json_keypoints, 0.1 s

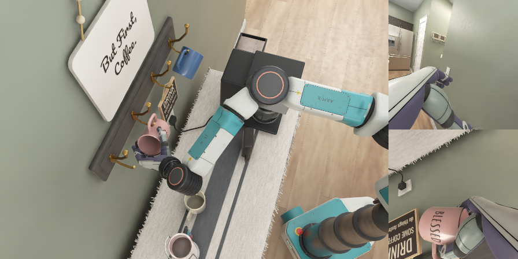R 599 -511 407, -16 -99 -6, 71 -7 -71, 73, tips 14 6 123, 21 100 120, 4 90 123, -13 89 120, -28 91 104. L 512 -2 591, 52 -67 -53, -85 -47 -24, 93, tips 15 10 122, 21 -103 119, 4 -105 123, -13 -106 119, -28 -101 98. Camera 598 -83 1292, -13 -41 -90, -91 42 -5
{"right": {"points": [617.9, -392.3, 414.2, 566.2, -507.3, 440.1, 632.1, -513.9, 374.2], "thumb": [14.2, 6.2, 122.9], "index": [21.2, 99.6, 120.3], "middle": [4.4, 89.8, 123.4], "ring": [-12.7, 89.1, 119.8], "little": [-28.0, 91.1, 103.5]}, "left": {"points": [449.6, 78.8, 654.6, 463.7, -28.5, 577.9, 559.9, 24.6, 604.6], "thumb": [15.0, 9.7, 122.0], "index": [21.3, -103.4, 119.1], "middle": [4.0, -104.9, 122.9], "ring": [-12.6, -105.6, 119.4], "little": [-28.4, -101.5, 98.4]}}

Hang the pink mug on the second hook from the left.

{"right": {"points": [619.3, -390.9, 414.5, 573.1, -506.5, 435.2, 628.1, -512.0, 379.9], "thumb": [16.0, 49.6, 111.9], "index": [20.1, 86.5, 123.3], "middle": [5.1, 72.2, 121.9], "ring": [-12.7, 88.2, 119.8], "little": [-27.9, 91.2, 103.8]}, "left": {"points": [451.3, 80.4, 654.1, 465.6, -27.0, 577.5, 561.7, 26.4, 604.1]}}
